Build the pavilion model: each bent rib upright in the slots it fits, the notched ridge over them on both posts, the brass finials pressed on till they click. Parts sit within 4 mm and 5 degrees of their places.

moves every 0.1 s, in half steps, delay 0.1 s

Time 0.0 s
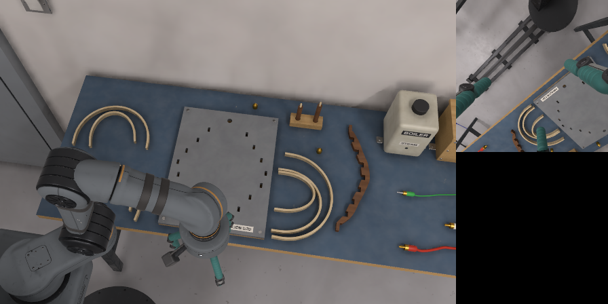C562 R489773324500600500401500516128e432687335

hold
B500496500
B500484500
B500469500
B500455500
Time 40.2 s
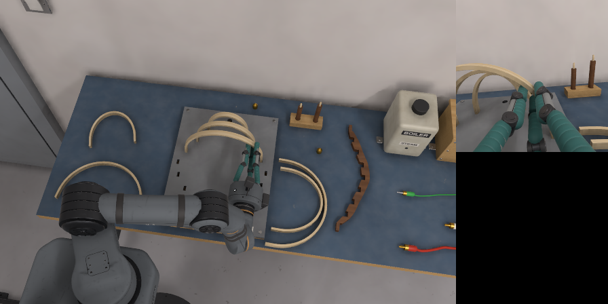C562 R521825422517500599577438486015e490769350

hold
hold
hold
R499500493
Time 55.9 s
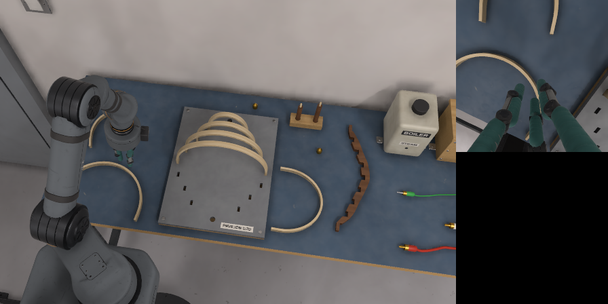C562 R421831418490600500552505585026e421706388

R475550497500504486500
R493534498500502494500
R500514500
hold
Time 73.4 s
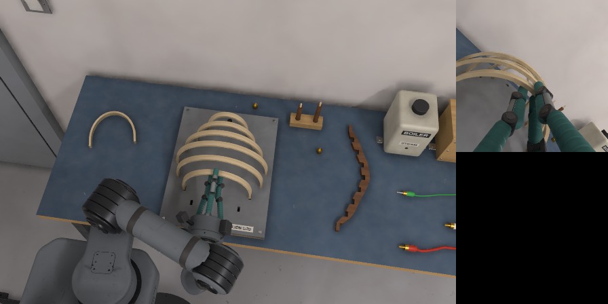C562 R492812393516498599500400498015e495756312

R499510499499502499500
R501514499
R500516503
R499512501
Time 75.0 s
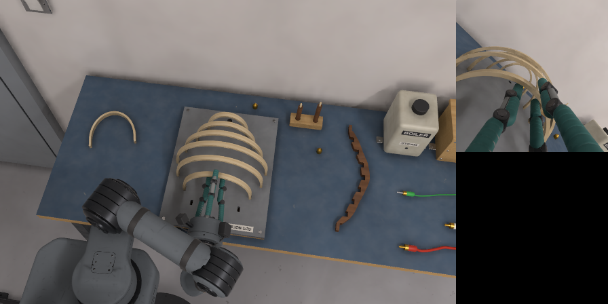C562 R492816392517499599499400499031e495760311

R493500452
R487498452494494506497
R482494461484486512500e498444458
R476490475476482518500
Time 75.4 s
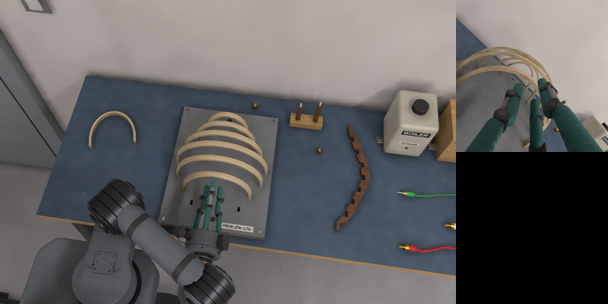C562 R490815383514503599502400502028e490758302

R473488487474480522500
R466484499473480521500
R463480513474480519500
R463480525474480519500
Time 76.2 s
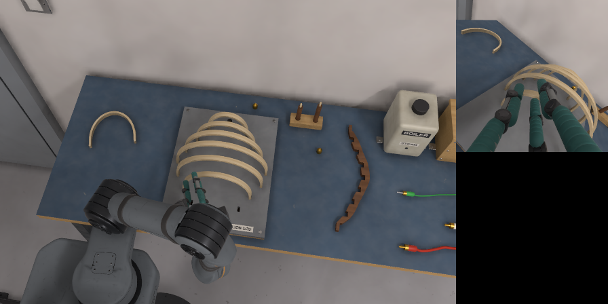C562 R475808388479542589523414546028e489720321

R461488543474480514500
R459488547474478514500
R458488549473478512500
R455490551473480512500
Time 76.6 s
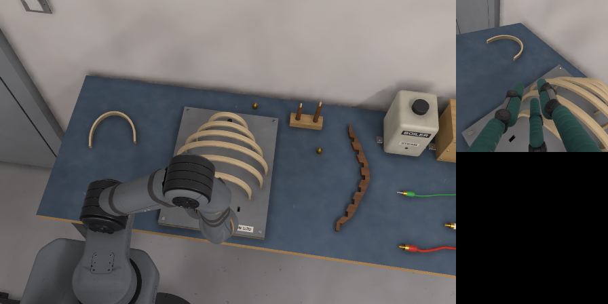C562 R468806396463554576523426564028e482709343

R454490556471480511500
R449492560472478508500
R448496564473478506500
R442500569472480505500
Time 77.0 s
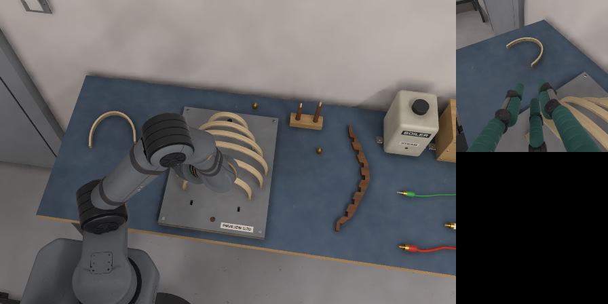C562 R458804408447565554515444582028e471702362

R439502575470480501500
R435506579472482497500
R432512582473486492500
R433518583476490487500
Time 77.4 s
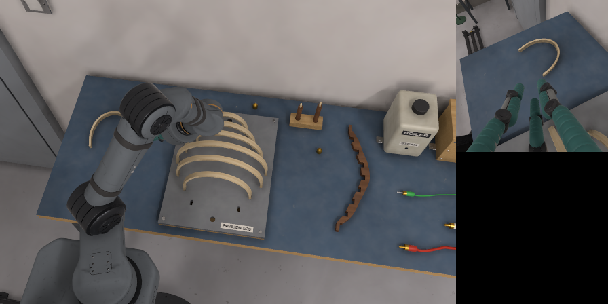C562 R443805427440576526500468595028e460704380

R435522582478494483500
R435528579481498480500
R435534579482502476500
R438542576485508473500
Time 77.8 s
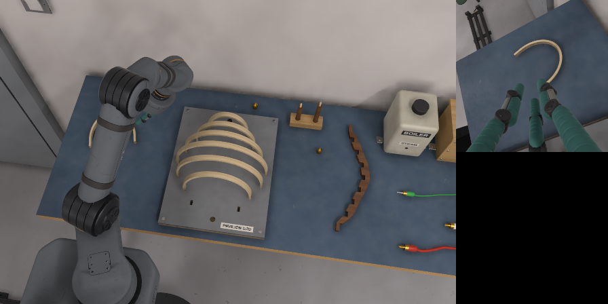C562 R430809442448585510492484598028e446709395

R440548574486512471500
R446550568489516469500
R451554561491520467500
R456556553494524467500
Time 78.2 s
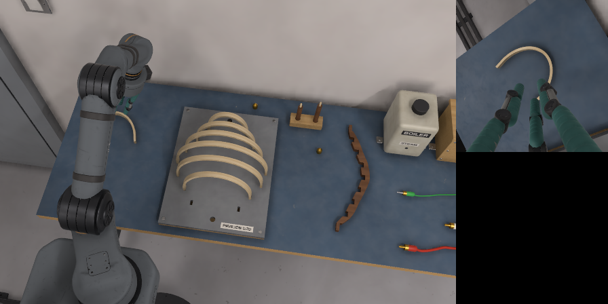C562 R415820460470595501498498600028e430719408

R462558544496526470500
R474558536498526472500
R485558525499526473500
R493554515499522479500
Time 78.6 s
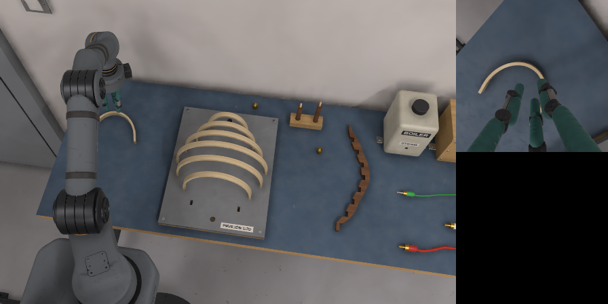C562 R407832469492600500516502599028e415733415

R498546507499512487500
R503532503502506493500
hold
R501502499
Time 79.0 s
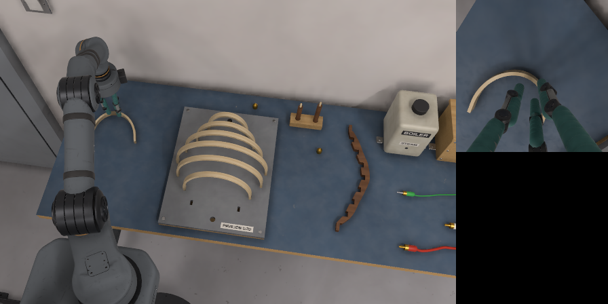C562 R406841470500600500525500597028e409742417

R503500500
hold
R503508503
R504520504
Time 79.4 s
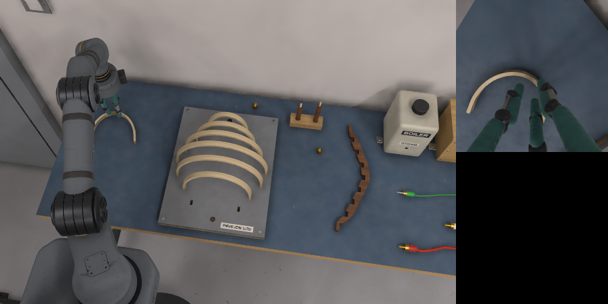C562 R406841470500600500525500597028e409742417

R503530506499498501500
R503536503
R501532501
R500518500
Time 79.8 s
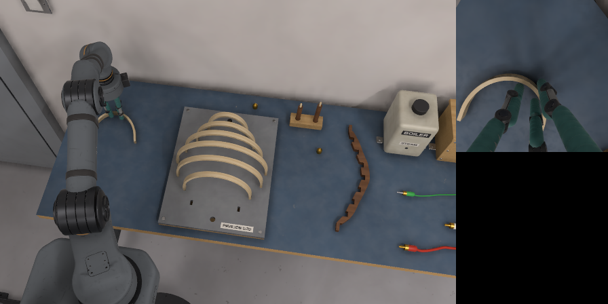C562 R407846471500600499524501597028e410748418

R499506501
R500502500
hold
hold
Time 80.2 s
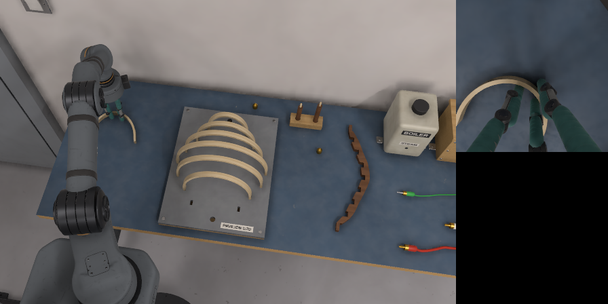C562 R407849471500600500524501597028e410749419

R500500500501500499472
hold
R500500500500500500500
hold
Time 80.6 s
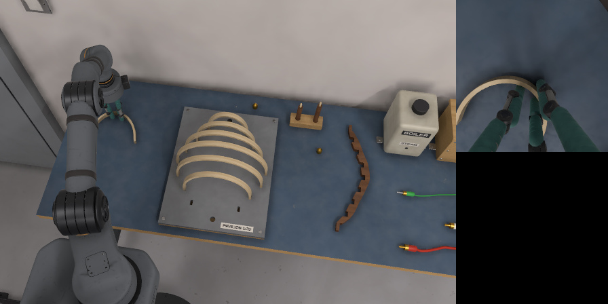C562 R407849471500600500524500597021e410749418

hold
hold
hold
hold
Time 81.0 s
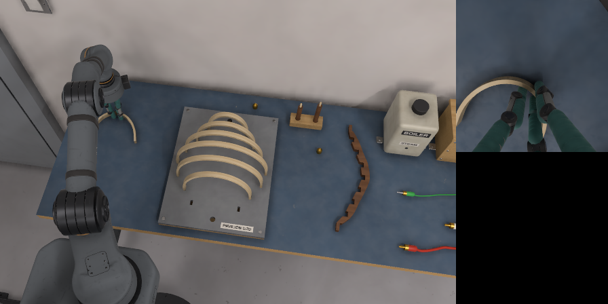C562 R407849471500600500524500597016e410749419

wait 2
R499478499
R499454499500498503500
R503428492503492514500
R510414479502484526500
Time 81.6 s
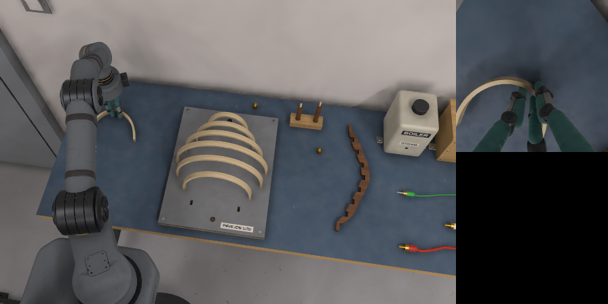C562 R406844471499600500524500597016e410745418

R519410462505484531500e552406464
R528414445505486534500
R534424431506488533500
R544436425509492530500
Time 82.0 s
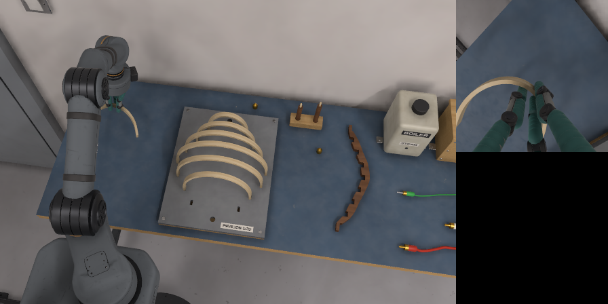C562 R410826464478598504513498599016e420724410

R550446419511496529500
R553450416511498526500
R556458416511502523500
R558464416512506521500
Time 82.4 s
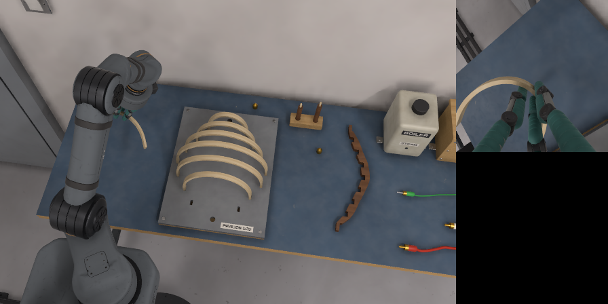C562 R420813446459590513511491599016e433708395

R561468416515510519500
R564470417517512515500
R567472417520516512500
R570476419522518509500
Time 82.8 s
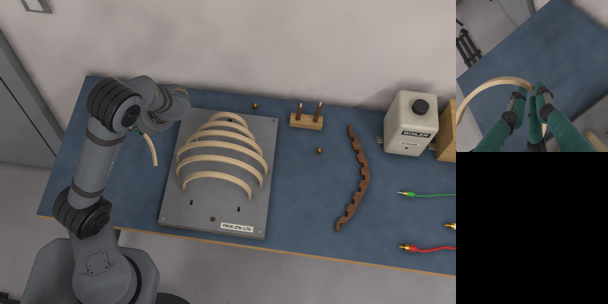C562 R433806428450582527520480596016e445700380

R574480421525520506500e544488422
R574482424527520502500e546494423
R572486428527522499500
R571488435527524496500
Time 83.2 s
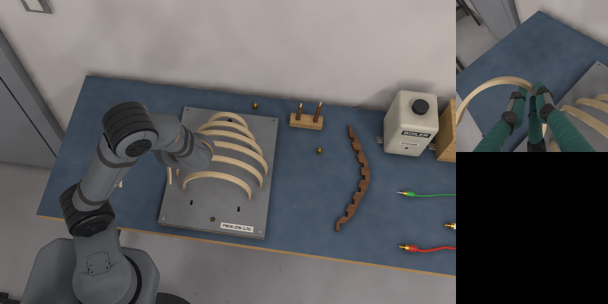C562 R449801411453572551535463586016e455697363

R571490441528522495500e544518425
R569494445527522494500
R565496449528522492500
R565498455530522491500
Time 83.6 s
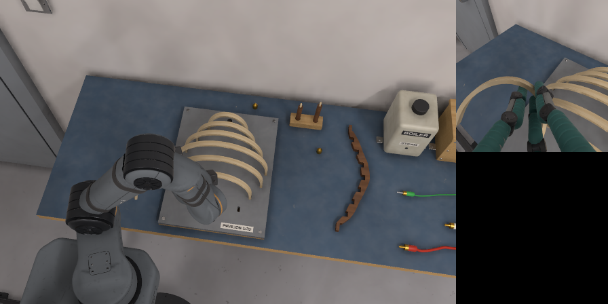C562 R463798398466560572547444569016e465700346

R565500458529520489500
R563504462527520488500
R560508467529520486500
R559512472529520486500
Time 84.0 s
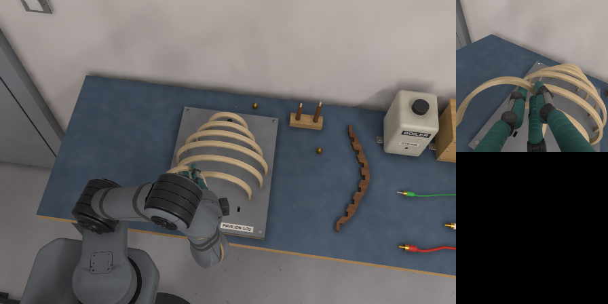C562 R477798388483544588550427546016e476708330

R554518476529520486500
R550526480529520484500e548586426
R541534485527520482500
R536538491529518484500
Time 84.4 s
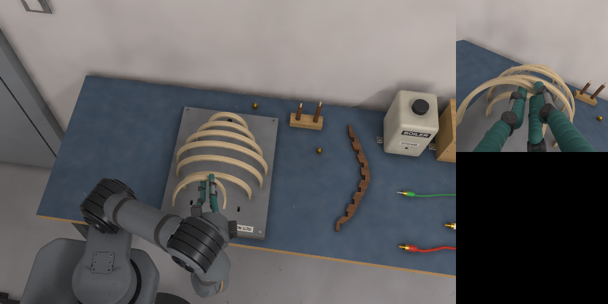C562 R489802383501524597546414521016e487726313

R523540495526516484500
R513540499522516485500
R507538499513510490500
R503534500506504494500
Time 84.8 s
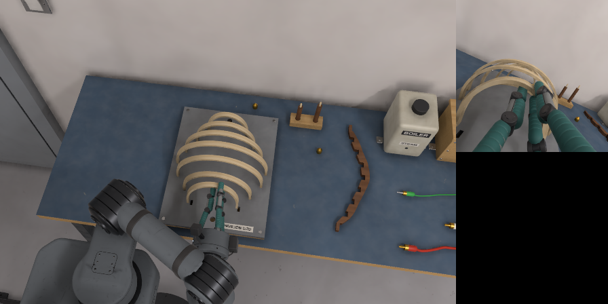C562 R495811382515502599536407497016e492751303

R500520500
R500508500
hold
hold
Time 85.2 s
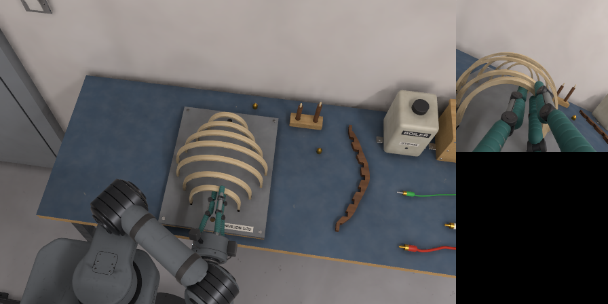C562 R495815382517499599533406493016e492758301

R499506501
R497512500
R499512499
R500510497
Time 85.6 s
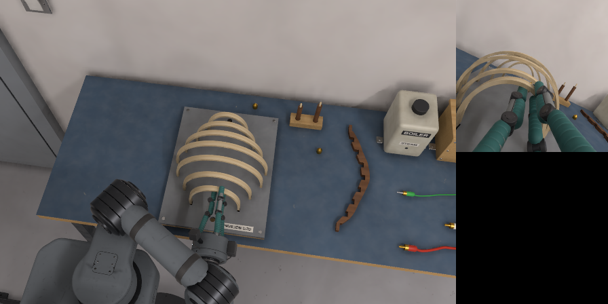C562 R495817382516499599534406494016e492760301

R500508500
R500508500
R500514500
R500522503499502501500
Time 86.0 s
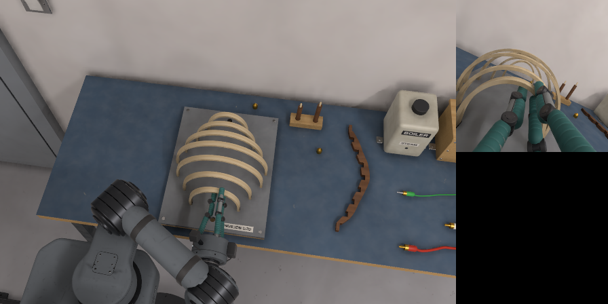C562 R495818381517499599534406493016e492761301

R501514501
R500504500
hold
hold
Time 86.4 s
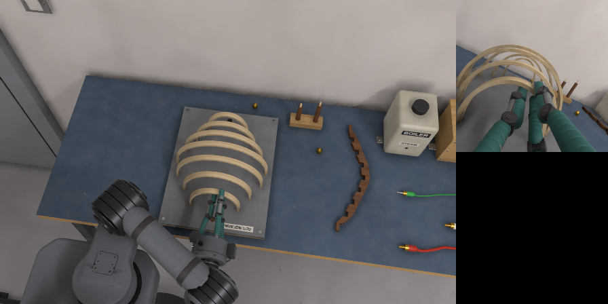C562 R495821382517499599534406493016e492764301

R500500500500500500516
hold
hold
hold
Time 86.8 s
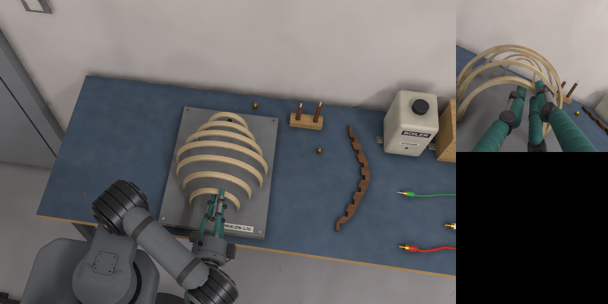C562 R495821382517499599534406493023e492764301

hold
hold
R500500497
R496500479
R494502459e490500446
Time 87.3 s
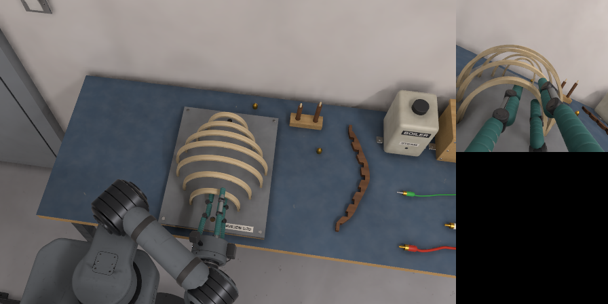C562 R495821381517499599534406493032e492764301

R492500455e493502438
R495500463e494498450
R496500482
hold
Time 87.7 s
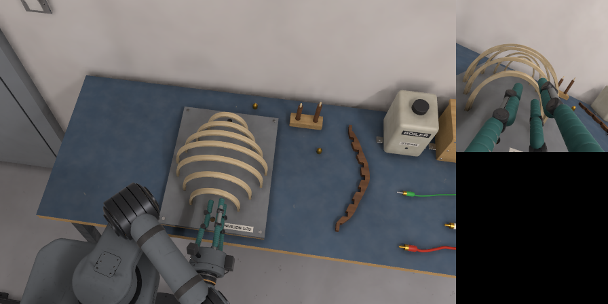C562 R494821373518499598534406493032e489765289

hold
hold
hold
B500495500
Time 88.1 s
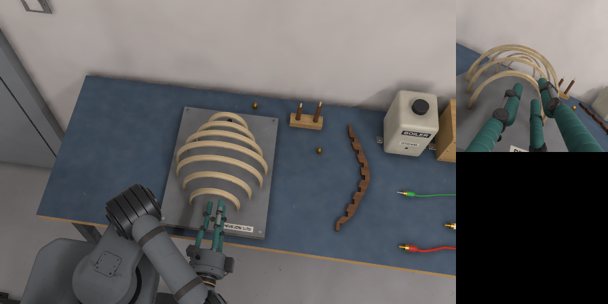C562 R493821372517499598534406493032e489765289

B500485500
B500474500
R506502497 B500463500
B500455500
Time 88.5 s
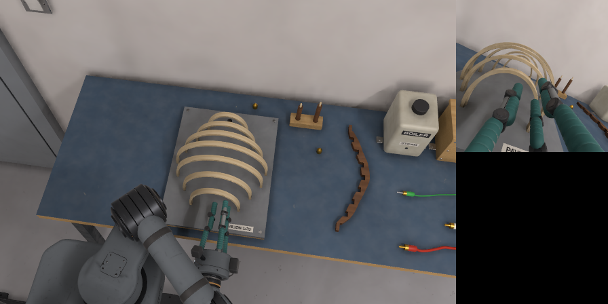C562 R498821372518499598534406493032e495765288

B500447500
B501442500
B501437500
B499435500
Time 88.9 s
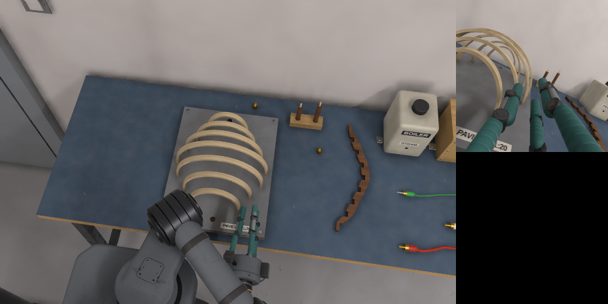C562 R521821368517499598534406493032e517765284

B500433500
B501435501
B500438501
R499500501 B500442500
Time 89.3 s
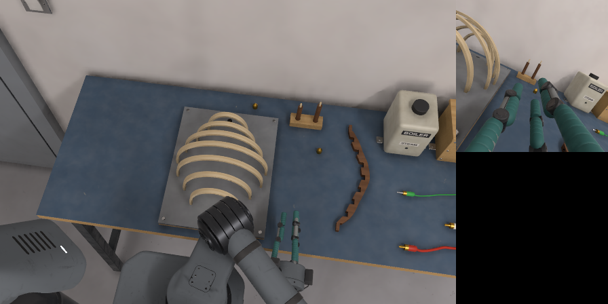C562 R546821364517499598534406493032e546765280

B500448500
B500456500
B500465500
B500475500
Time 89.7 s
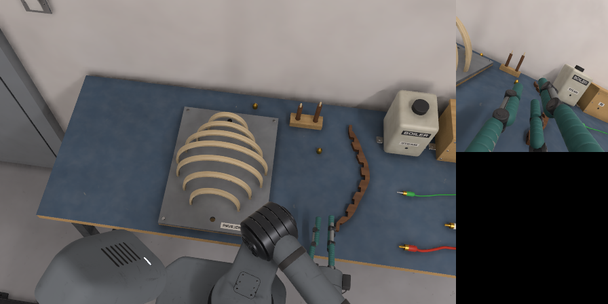C562 R573821360517499599534406493032e569765276

B500485500
hold
hold
hold
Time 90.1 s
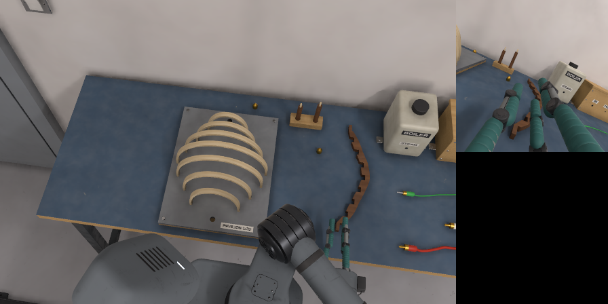C562 R580821359517499599534406493032e576765275

hold
hold
hold
hold
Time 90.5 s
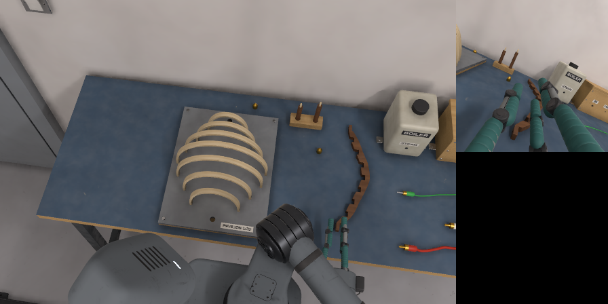C562 R580821359517499599534406493032e576765275

R504500513493494498512
R509500524486486497500
R512500536479480495500
R515500541476476495500
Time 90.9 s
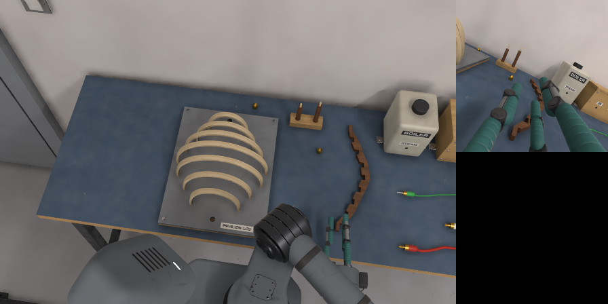C562 R581821361512504599533406500039e580760280

R513500546475474494500
R513498548475472491500
R512498550479472490500
R510496548480472488500
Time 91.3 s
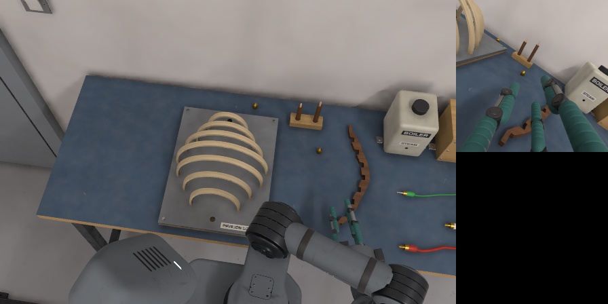C562 R584821371492523597526407525044e589745301

R510496548480472488500
R509496550482472487500
R506496552483472485500
R504494551485470484500
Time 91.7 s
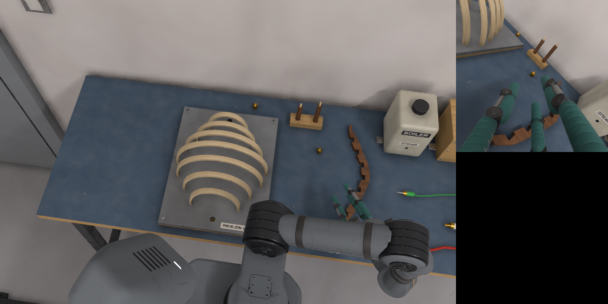C562 R586820382474539588510410543044e590735321

R503494552486470483500
R503492552486470483500
R502492554489470483500
R500492555491470481500
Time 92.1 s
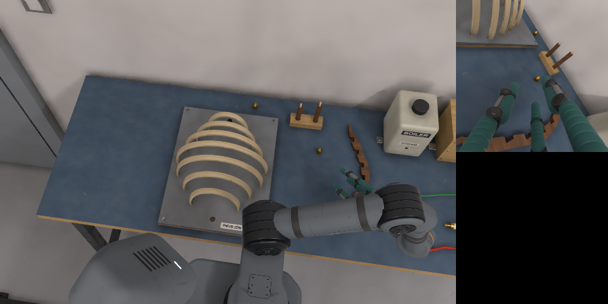C562 R587819393460553575488416553044e588729338

R497492555491470481500
R496490556492470480500
R493490559493470479500
R492490561493470479500
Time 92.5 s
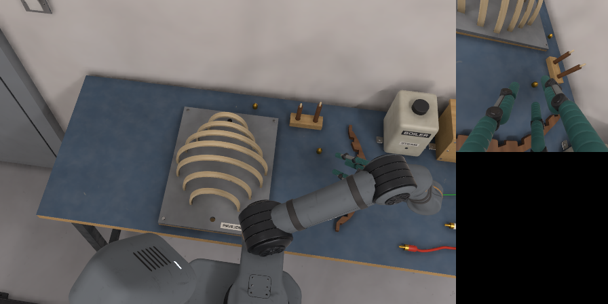C562 R587817405452564560464423553044e584726352

R490490559495470477500
R489490561493472476500
R484488562495472474500
R480488563495472474500
